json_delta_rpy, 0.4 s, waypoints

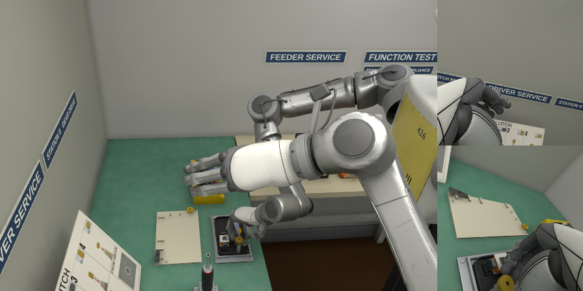R 517 -39 872, 3 -2 -100, 77 -64 4, 23, tips 15 30 134, 26 70 135, 7 70 135, -11 47 60. L 587 266 1394, 34 -66 -67, -90 -43 -3, 104, tips 9 10 133, 25 -112 135, 7 -113 135, -11 -113 131. Camera 600 762 1776, 0 -83 -56, -100 -2 4

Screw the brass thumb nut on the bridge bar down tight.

{"right": {"position": {"x": 0.2, "y": 0.6, "z": 3.7}, "rotation": {"roll": -0.1, "pitch": 0.1, "yaw": 4.0}, "grip": 0.29, "thumb": {"thumb_x": -0.8, "thumb_y": -3.7, "thumb_z": 0.2}, "index": {"index_x": 0.0, "index_y": 4.4, "index_z": 0.0}, "middle": {"middle_x": 0.0, "middle_y": 3.4, "middle_z": 0.0}, "ring": {"ring_x": 0.1, "ring_y": -2.5, "ring_z": 9.2}}, "left": {"position": {"x": -0.1, "y": -0.1, "z": 0.1}, "rotation": {"roll": 0.1, "pitch": -0.1, "yaw": 0.0}}}
